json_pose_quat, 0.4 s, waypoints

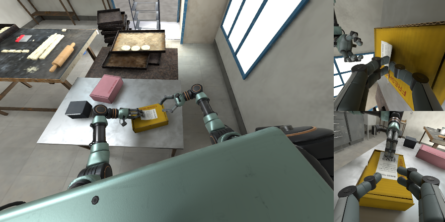R 501 -103 137, 2 93 -36, 97 7 25, 30, tips 0 -24 145, 12 23 146, -12 23 147. L 500 46 100, 0 -85 -53, 0 53 -85, 0, tips 0 6 145, 12 -6 146, -12 -6 146. Base. Camera 118 -19 746, 49 -14 -86, -28 -96 0
{"right": {"position": [0.501, -0.103, 0.137], "rotation": [0.339, -0.508, -0.648, -0.455], "gripper": 0.030, "thumb": [0.000, -0.024, 0.145], "index": [0.012, 0.023, 0.146], "middle": [-0.012, 0.023, 0.147]}, "left": {"position": [0.500, 0.046, 0.100], "rotation": [0.002, 0.000, -0.874, 0.486], "gripper": 0.000, "thumb": [0.000, 0.006, 0.145], "index": [0.012, -0.006, 0.146], "middle": [-0.012, -0.006, 0.146]}, "base": [0.000, 0.000, 0.000]}

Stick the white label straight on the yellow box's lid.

{"right": {"position": [0.515, -0.057, 0.121], "rotation": [0.316, -0.493, -0.657, -0.475], "thumb": [0.000, -0.025, 0.145], "index": [0.012, 0.023, 0.147]}, "left": {"position": [0.499, 0.044, 0.091], "rotation": [0.003, 0.001, -0.910, 0.415], "thumb": [0.000, -0.007, 0.138], "index": [0.012, 0.005, 0.141], "middle": [-0.012, 0.004, 0.141]}}
